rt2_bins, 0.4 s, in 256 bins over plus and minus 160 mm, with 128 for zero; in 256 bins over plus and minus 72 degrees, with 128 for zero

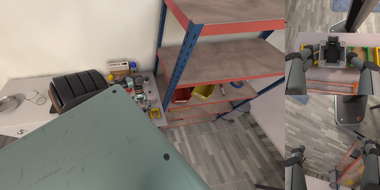R 181 -255 99, 1 0 -100, 0 100 0, 126, tips 0 -75 146, 12 74 147, -12 74 147. L 293 293 96, -19 -53 -83, -87 49 -11, 49, tips 0 33 145, 12 -33 147, -12 -33 147. Base. Head 51 57. Camera 94 55 795, 34 42 -84, 78 -63 0

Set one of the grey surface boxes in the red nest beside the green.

0 128 128 128 128 128 128 0 128 128 128 128 128 128 128 128 128 127 127 126 128 128 127 186 128 128 128 128 128 128 128 128 128 128 128 128 128 128
